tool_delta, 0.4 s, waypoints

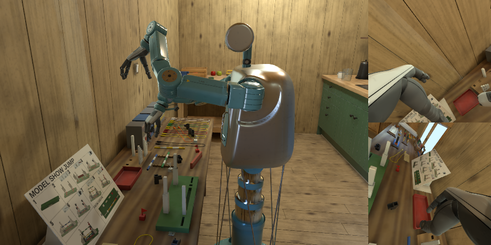R -170 507 1384, -1 100 -2, -73 -2 -68, 13, tips 15 27 124, 15 67 125, 7 43 74. L -218 178 1282, 0 100 0, 99 0 -14, 96, tips 15 12 123, 21 -106 124, 4 -106 125. Base. Camera 725, 0 30 95, 100 1 0

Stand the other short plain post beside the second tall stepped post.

R384487511501499551499t500500500i499500500m500500500 L500500500
